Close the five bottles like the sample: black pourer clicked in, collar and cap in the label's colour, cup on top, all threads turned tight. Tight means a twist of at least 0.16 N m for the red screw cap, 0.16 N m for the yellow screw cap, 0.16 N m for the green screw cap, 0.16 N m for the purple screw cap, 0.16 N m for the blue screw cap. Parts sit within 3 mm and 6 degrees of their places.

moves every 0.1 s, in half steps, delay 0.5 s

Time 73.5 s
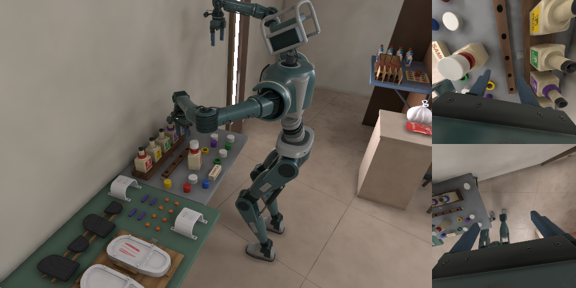C536 R499643689499600500543500590110e572607687 L461725561499600499431500572057e489659492

L568546467
L545530477
L526518486
L511512492
L504508497
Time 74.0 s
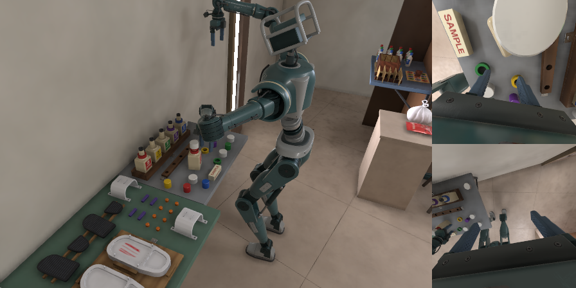C536 R500643689499600500543500590110e572607687 L489742555498600499431499572057e495665484

hold
hold
hold
L500514502
L500530502
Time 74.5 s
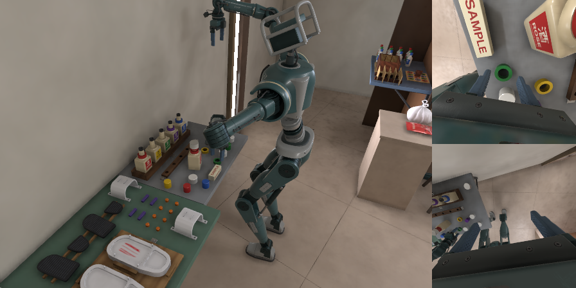C536 R500642689499600500543500590110e572607687 L498748551498600499431499572057e498667481

L500532500
L500526498
L500514500
hold
L500500500
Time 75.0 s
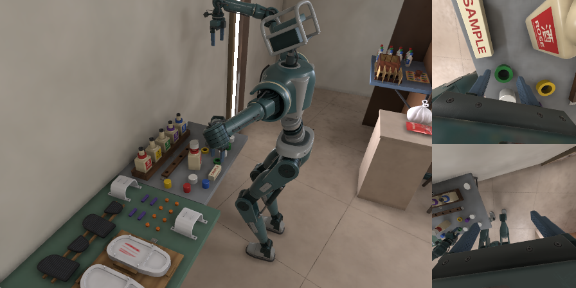C536 R499643689499600500543500590110e572607687 L498753551498600499431500572057e497668482

L500500500500500498479
hold
hold
hold
hold
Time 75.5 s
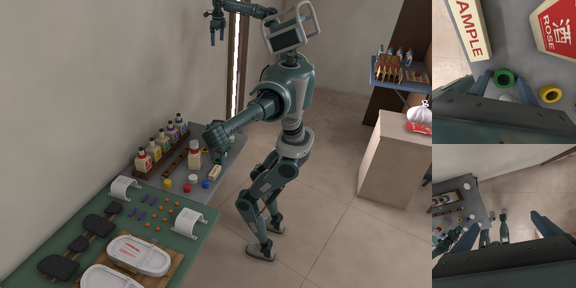C536 R500643689499600500543500590110e572607687 L498755551498600499431500572057e496669483

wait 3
L500488500
L498474500
L483458509
L464446518
L440438529500500500500e482472515
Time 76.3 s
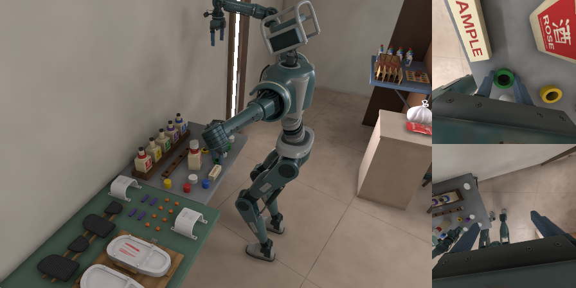C536 R500643689499600500543500590110e572607687 L498755551499600499431500572040e496669483

L419434537e474470526
L407432538e471472533
L400432533
L397432528
L398436523
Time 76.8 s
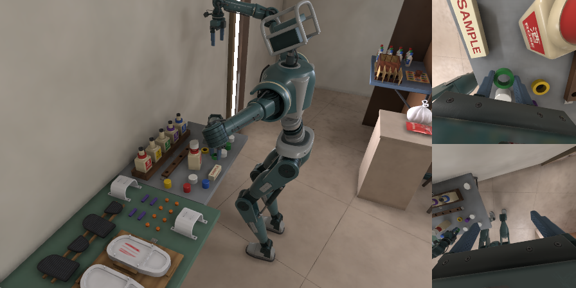C536 R500642689499600500543500590110e572607687 L493745554499600499431500572040e495665484

L396436520
L395440518
L392448518e474476553
L389458517
L401472513
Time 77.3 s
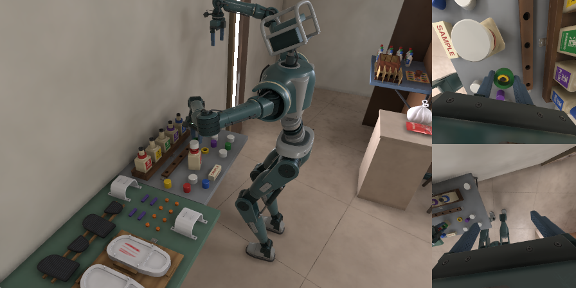C536 R500642689499600500543500590110e572607687 L464724564500600500431500572040e487658494

L419488510
L442496507
L464502501
L484508498
L496510499
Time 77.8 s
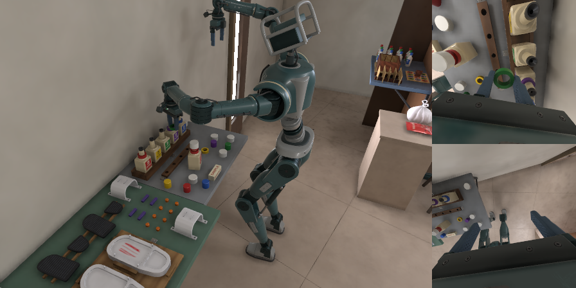C536 R499643689499600500543500590110e572607687 L435711568500600500431500572040e480653509

L500510500
hold
L500504500
L500504500
hold
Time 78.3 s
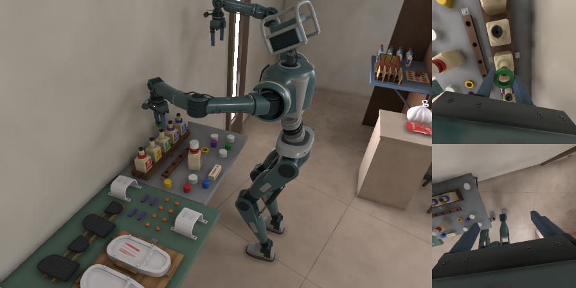C536 R499642689499600500543500590110e572607687 L427711569500600500431500572040e478654515

hold
hold
L500510500
L500520500
L500532500
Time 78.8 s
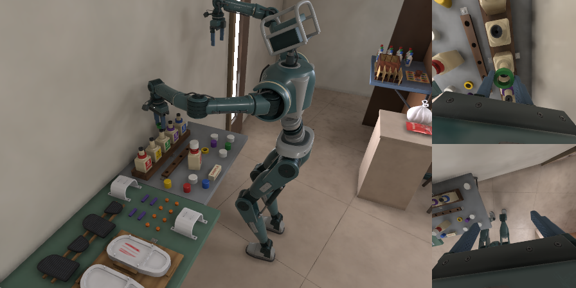C536 R500643689499600500543500590110e572607687 L427712569499600500431500572040e478655515

L500542500
L500546500
L500546500
L500538500502500500500
L500530500
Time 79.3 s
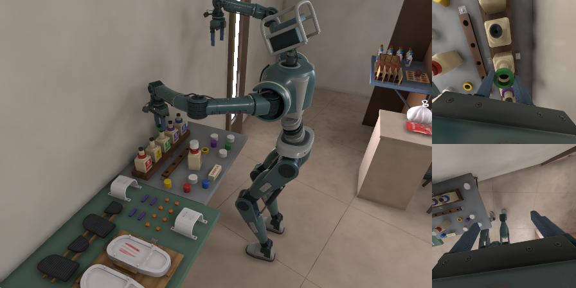C536 R500643689499600500543500590110e572607687 L427718569500600500431500572040e478656515

L500518500
L500510502500500500514
hold
L500502500
hold
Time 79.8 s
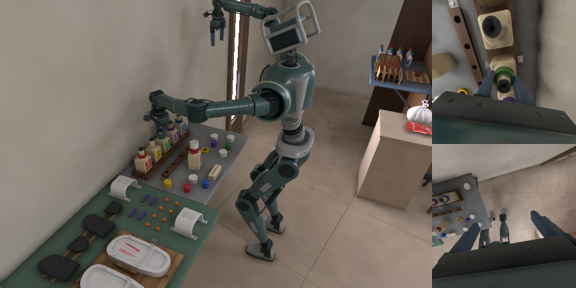C536 R499643689499600500543500590110e572607687 L426728569500600500431500572040e478661516

hold
hold
L500488500
L502474502
L507462509
L519460515500500500503
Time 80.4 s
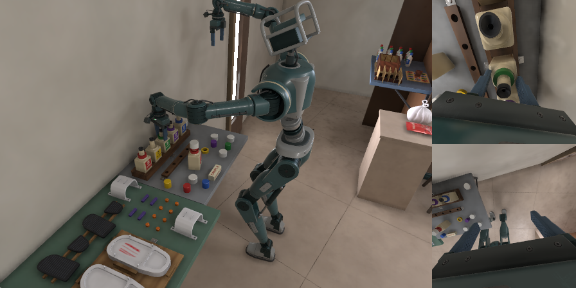C536 R500642689499600500543500590110e572607687 L426729570500600500431500572054e478662516

L539476518
L563498517e508490474
L583522504e512496462
L600536491500500500500
L606550492
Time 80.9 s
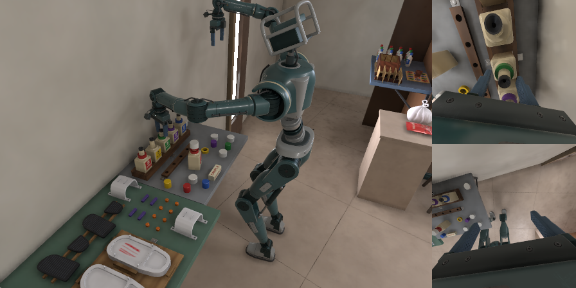C536 R500643689499600500543500590110e572607687 L428722571500600500431499572054e478659515

L611562499
L606568506
L604568508
L592560508
L574548507
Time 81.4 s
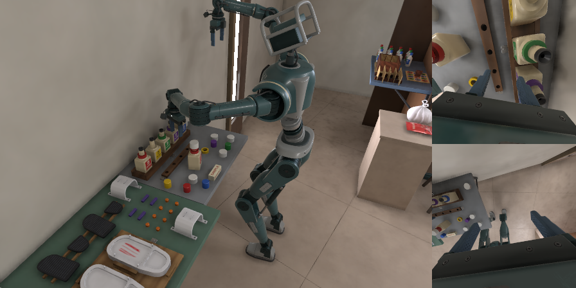C536 R500642689499600500543500590110e572607687 L452728572499600500431499572057e482659504

L549532505
L531520503e497506509
L514512502e497498507
L504508501
hold
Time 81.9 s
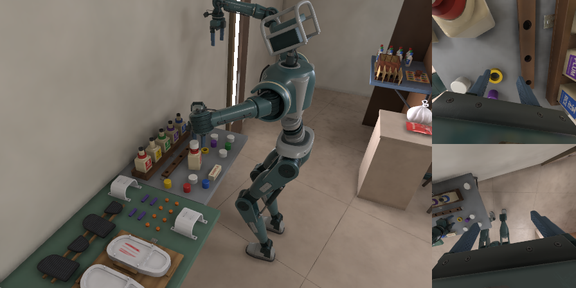C536 R500642689499600500543500590110e572607687 L477745574499600500431499572057e483667503

hold
hold
L500514500
L500530500
L500532500498500500500
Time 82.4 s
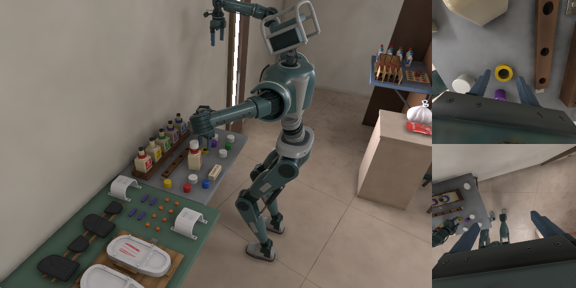C536 R499643689499600500543500590110e572607687 L481748574499600500431499572057e482667504

L500526500
hold
L500504500
hold
L500500500500500500479
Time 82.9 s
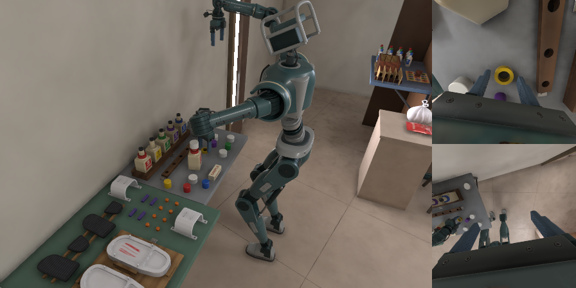C536 R499643689499600500543500590110e572607687 L481754574499600499431500572057e482670505

hold
hold
hold
hold
hold
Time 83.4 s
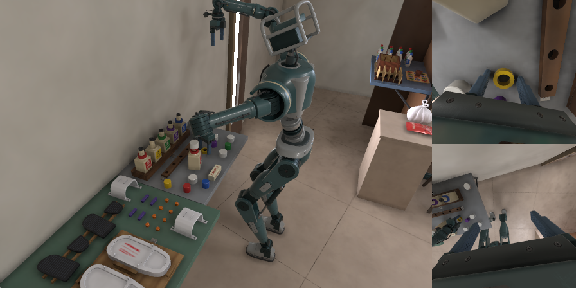C536 R499643689499600500543500590110e572607687 L481755574499600499431500572051e482671506

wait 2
L498486500
L494472499
L478454491
L455440481
L427432471
L407428463
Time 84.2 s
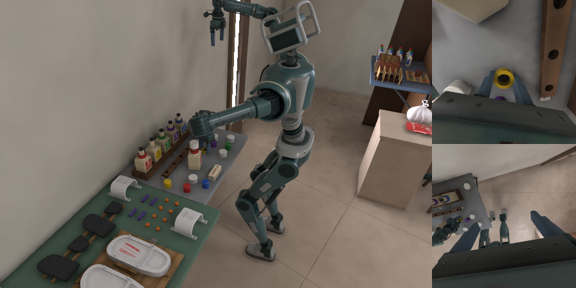C536 R499643689499600500543500590110e572607687 L481754574499600499431500572040e482670506

L399424461
L397424459
L397426459
L397428461
L393430460e491470520
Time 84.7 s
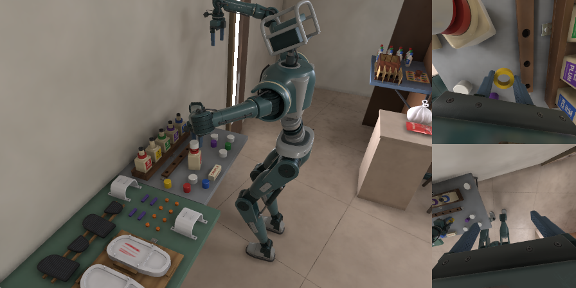C536 R500643689499600500543500590110e572607687 L466738568499600499431500572040e485663499

L395438459e488472528
L401454460e483488535
L416476466e483498537
L438492475
L461500486
